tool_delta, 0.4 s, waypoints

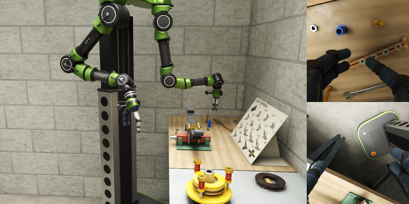R -108 418 1224, 0 100 1, -57 -1 82, 103, tips 0 -61 145, 12 59 147, -12 59 147. L 461 461 1772, -3 100 2, 32 -1 95, 24, tips 0 21 145, 12 -19 146, -12 -20 147. Base. Camera 1435, 0 23 97, 100 -1 0

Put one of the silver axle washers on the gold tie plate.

R499500500500500500501t500500500i500500499m500500499 L497629545502497441501t500500500i500500500m500500500 B500500500
